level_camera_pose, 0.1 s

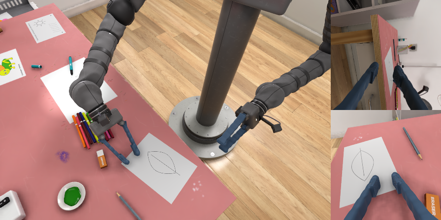R -112 676 266, 54 61 -58, -73 0 -68, 28. L 203 662 304, -71 24 -67, -35 -94 3, 35. Camera 696, 1 83 56, 100 -1 0
R472669317554561442427500432028 L551665326429524433465406503035

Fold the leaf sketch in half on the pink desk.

R481670325548562438420501439028 L547671325428510431485401501035
